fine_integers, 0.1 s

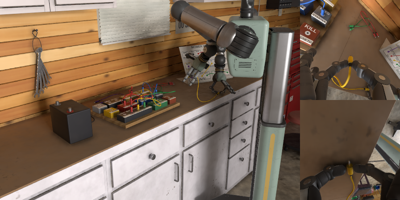R 175 -421 3, -3 37 -93, -93 32 16, 14, tips 0 -17 127, 23 101 130, 0 14 128, -23 101 130. L 342 -222 187, 50 -46 -73, -17 -88 44, 5, tips 0 13 144, 23 -77 145, 0 -10 146, -23 -78 145. Base. Camera 120 1580 658, 25 -91 -33, -97 -25 -2
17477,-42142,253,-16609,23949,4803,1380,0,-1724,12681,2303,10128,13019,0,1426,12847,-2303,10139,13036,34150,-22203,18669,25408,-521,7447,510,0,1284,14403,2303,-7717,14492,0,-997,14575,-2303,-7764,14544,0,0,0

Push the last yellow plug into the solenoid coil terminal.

17358,-42120,124,-16610,23962,4847,6,0,-1233,12513,2303,9521,13526,0,636,12462,-2303,9364,13607,34118,-22239,18670,25413,-523,7445,0,0,-1012,13172,2303,-7726,14485,0,2313,12487,-2303,-7754,14552,-4,6,-1
